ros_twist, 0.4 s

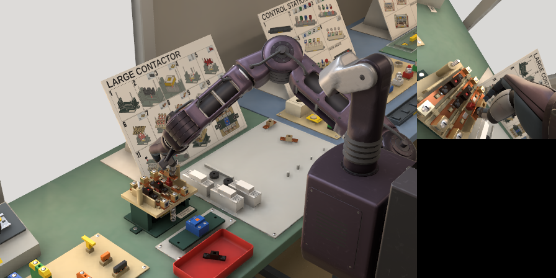R 539 20 114, 0 -29 -96, 100 0 0, 7, tips 13 26 104, 13 53 105, 5 38 54, -9 36 48, -18 35 43. Base. Camera -394 896 979, 58 -63 -52, -74 -67 -1

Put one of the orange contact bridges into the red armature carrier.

twist: {linear: {x: -0.002, y: 0.000, z: -0.007}, angular: {x: 0.03, y: 0.00, z: -0.02}}
gripper: {position: 0.000}
thumb: {thumb_x: 0.000, thumb_y: 0.000, thumb_z: 0.000}
index: {index_x: 0.000, index_y: 0.000, index_z: 0.000}
middle: {middle_x: 0.000, middle_y: 0.000, middle_z: 0.000}
ring: {ring_x: 0.000, ring_y: -0.001, ring_z: 0.003}
little: {little_x: 0.000, little_y: -0.003, little_z: 0.003}
cmd_vel: {linear: {x: 0.000, y: 0.000}, angular: {z: 0.000}}
